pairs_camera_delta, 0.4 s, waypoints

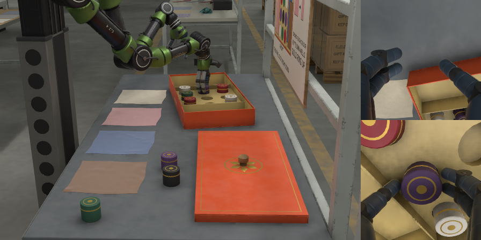R 109 -150 2242, 2 94 34, -34 33 -88, 54, tips 0 -36 145, 12 35 147, -12 36 147. L -7 -328 2480, 2 94 35, 98 6 -21, 50, tips 0 34 145, 12 -33 147, -12 -33 147. Base. Camera 1480, -2 -94 -34

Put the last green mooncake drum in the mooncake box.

R: position x=-1 y=-11 z=-4 grip=+2 thumb thumb_x=+0 thumb_y=-1 thumb_z=+1 index index_x=+0 index_y=+1 index_z=+0 middle middle_x=+0 middle_y=+1 middle_z=+0 | L: position x=+0 y=+0 z=+0 grip=-1 thumb thumb_x=+0 thumb_y=+0 thumb_z=+0 index index_x=+0 index_y=+1 index_z=+0 middle middle_x=+0 middle_y=+1 middle_z=+0 | base forward=+0 left=+0 turn_left=+0.0
